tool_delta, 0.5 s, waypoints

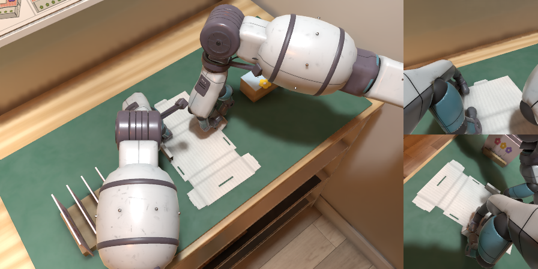R 32 739 531, 33 91 24, -74 41 -54, 0, tips 24 49 133, 30 66 135, 9 56 78. L -136 771 529, 25 94 23, 63 3 -78, 20, tips 26 -30 131, 25 -87 134, 9 -54 91. Base. Camera 1579, -2 84 54, 100 2 0

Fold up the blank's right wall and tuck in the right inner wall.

R500497514526500498500t502515491i500487492m500500500 L496500510500500500502t498501502i499499501m500500500 B500500500
